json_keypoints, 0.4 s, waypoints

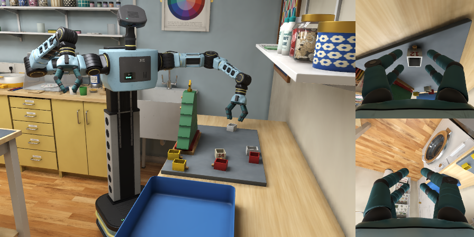R 424 -440 1181, 40 -13 -91, 30 95 0, 22, tips 18 -19 131, 19 20 131, -19 19 131, -19 -19 131. L 519 417 955, 12 -30 -95, 92 39 0, 47, tips 19 32 131, 19 -32 131, -19 -32 131, -19 32 131. Base. Camera 1609 -697 1417, -79 53 -30, 55 84 2
{"right": {"points": [376.1, -424.6, 1289.6, 417.7, -459.9, 1180.7, 430.4, -419.4, 1180.6], "thumb": [18.3, -19.1, 131.3], "index": [18.6, 19.5, 131.1], "middle": [-18.6, 19.1, 131.0], "ring": [-18.6, -19.3, 131.2]}, "left": {"points": [504.4, 452.3, 1068.3, 550.2, 429.8, 954.6, 488.5, 403.4, 954.8], "thumb": [18.6, 31.5, 130.8], "index": [18.6, -31.8, 130.9], "middle": [-18.6, -32.1, 131.0], "ring": [-18.6, 31.7, 131.1]}, "base": [0.0, 0.0, 0.000]}

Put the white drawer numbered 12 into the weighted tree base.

{"right": {"points": [376.0, -424.6, 1289.7, 417.6, -459.9, 1180.7, 430.2, -419.4, 1180.7], "ring": [-18.6, -19.6, 131.0]}, "left": {"points": [509.0, 439.2, 1036.7, 550.7, 427.4, 919.8, 488.7, 400.8, 919.8], "thumb": [18.6, 31.7, 130.8], "index": [18.6, -31.9, 131.0], "middle": [-18.6, -31.9, 130.6], "ring": [-18.6, 31.9, 131.2]}, "base": [0.1, -0.1, 0.000]}
